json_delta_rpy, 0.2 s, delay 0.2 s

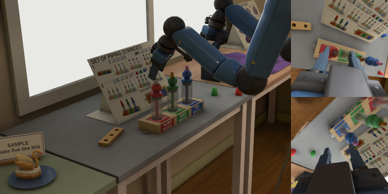R 541 -97 1095, 25 16 -96, 41 88 25, 50. L 596 172 1088, 52 -21 -83, 9 -95 30, 52. Base. Camera -394 1478 1554, 59 -74 -33, -79 -62 -3

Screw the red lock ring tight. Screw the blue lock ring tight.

{"right": {"position": {"x": 22.6, "y": 18.2, "z": -6.6}, "rotation": {"roll": -4.3, "pitch": 2.8, "yaw": 11.8}}, "left": {"position": {"x": 2.5, "y": -0.3, "z": 0.3}, "rotation": {"roll": -6.1, "pitch": 10.1, "yaw": 21.5}}}
